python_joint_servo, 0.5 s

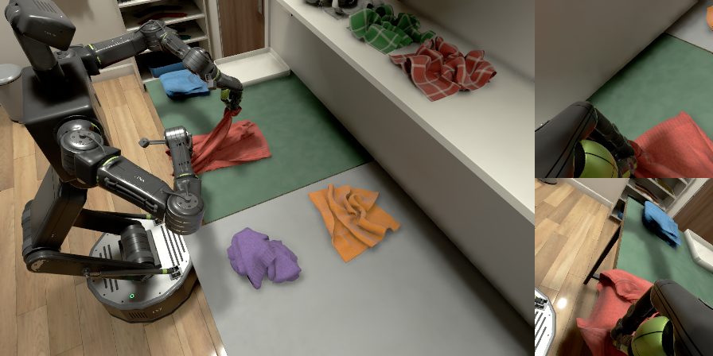R joints 71 54 -88 137 71 -53 8, 287 -74 869, -6 0 -100, 24 97 -2, 0, tips 13 41 124, 21 46 124, 5 53 127, -12 47 122, -27 49 109. L joints 93 13 -84 93 58 -88 76, 526 -34 1000, 0 0 -100, -100 6 0, 0, tips 17 -38 123, 18 -52 126, 4 -46 125, -13 -47 122, -28 -49 110. Torso joints 386. Base. Camera 201 -1016 1803, 28 59 -76, 91 -42 0
right.servo_j([1.235, 0.951, -1.538, 2.392, 1.236, -0.918, 0.146])
right.gripper.move(0.000)
right.move_thumb(0.013, 0.041, 0.124)
right.move_index(0.021, 0.046, 0.124)
right.move_middle(0.005, 0.053, 0.127)
right.move_ring(-0.012, 0.047, 0.122)
right.move_little(-0.027, 0.049, 0.109)
left.servo_j([1.626, 0.228, -1.467, 1.627, 1.005, -1.529, 1.326])
left.gripper.move(0.000)
left.move_thumb(0.017, -0.038, 0.123)
left.move_index(0.018, -0.052, 0.126)
left.move_middle(0.004, -0.046, 0.125)
left.move_ring(-0.013, -0.047, 0.122)
left.move_little(-0.028, -0.049, 0.110)
torso.move(0.386)
base.move(0.000, 0.000, 0.000)

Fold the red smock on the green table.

right.servo_j([1.176, 0.885, -1.545, 2.412, 1.023, -0.951, 0.330])
right.move_thumb(0.019, 0.068, 0.112)
right.move_index(0.019, 0.033, 0.119)
right.move_middle(0.005, 0.042, 0.121)
left.servo_j([1.620, 0.430, -1.463, 1.845, 1.019, -1.583, 1.393])
left.move_thumb(0.018, -0.058, 0.114)
left.move_index(0.019, -0.037, 0.119)
left.move_middle(0.005, -0.039, 0.122)
left.move_little(-0.028, -0.050, 0.110)
